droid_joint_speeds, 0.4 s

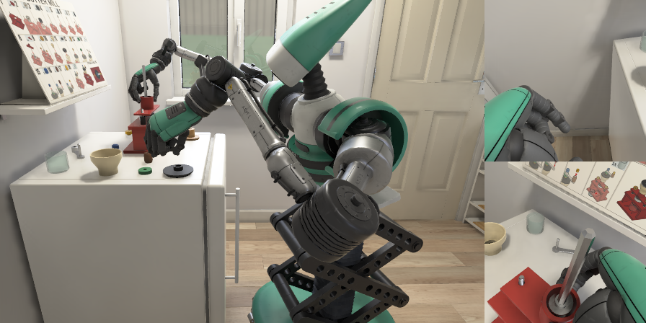R joints -7 104 42 81 126 -72 1, 558 -417 1024, -5 41 -91, 99 13 1, 38, tips 15 20 124, 24 73 126, 6 73 125, -10 43 56, -22 42 51. L joints 91 51 -44 125 67 -92 79, 519 98 991, 7 -42 -91, -99 -13 -1, 18, tips 15 -23 124, 15 -70 126, 7 -43 74, -10 -40 66, -22 -39 60. Torso joints 116. Base. Camera 539 794 1219, -25 -90 -35, -96 27 2

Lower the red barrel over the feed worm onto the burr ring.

[-0.02, -0.01, -0.01, 0.00, 0.00, 0.02, -0.02, 0.75, 0.000, 0.000, 0.000, 0.000, 0.000, 0.000, 0.000, 0.000, 0.000, 0.000, 0.000, 0.000, 0.000, 0.000, 0.000, 0.00, -0.01, 0.00, -0.01, 0.00, 0.00, 0.00, 0.80, 0.000, 0.000, 0.000, 0.000, 0.000, 0.000, 0.000, 0.000, 0.000, 0.000, 0.000, 0.000, 0.000, 0.000, 0.000, 0.000, 0.000, 0.000, 0.000]
